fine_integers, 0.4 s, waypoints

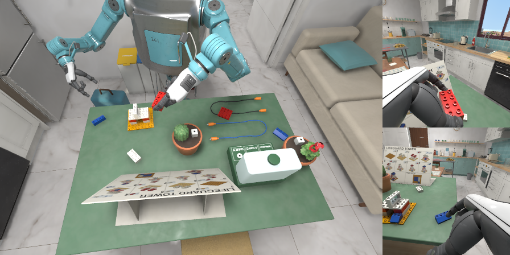R 453 -285 110, -6 61 -79, 99 11 1, 53, tips 15 1 125, 15 93 126, 6 44 74. L 604 163 325, -1 -68 -73, -100 4 -2, 39, tips 15 -9 124, 15 -83 125, 6 -45 63. Base. Camera 940 341 756, -51 -11 -85, -24 97 1
45283,-28545,10997,-17214,-19313,-6050,5266,1546,63,12450,1512,9284,12567,604,4374,7400,60396,16336,32455,17464,-18241,7026,3929,1471,-944,12420,1497,-8287,12529,645,-4461,6266,0,0,0

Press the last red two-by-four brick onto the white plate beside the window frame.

45276,-28526,11003,-17216,-19315,-6050,5251,1551,37,12453,1507,9263,12569,606,4375,7412,54035,7565,20319,19937,-16142,7839,2395,1558,-2148,12329,1550,-7167,12462,645,-4463,6257,0,0,0
